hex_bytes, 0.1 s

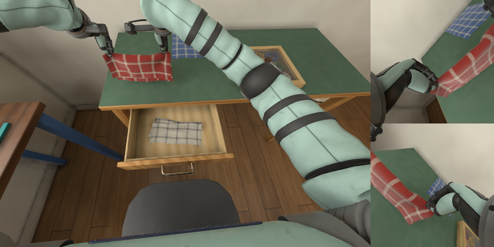R -70 296 436, 0 100 0, -8 0 100, 0, tips 11 41 101, 17 39 102, 4 46 104. L -257 296 420, 0 100 0, 8 0 -100, 0, tips 13 -36 102, 17 -48 104, 3 -48 104. Base. Head -5 50. Camera 1256, 2 89 45, 100 -2 0

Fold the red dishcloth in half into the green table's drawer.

7D07947F27FD8007F3FFF80080080080080080080080080082F86D7F7800800800FFF800800800800800800800800800800800800800800
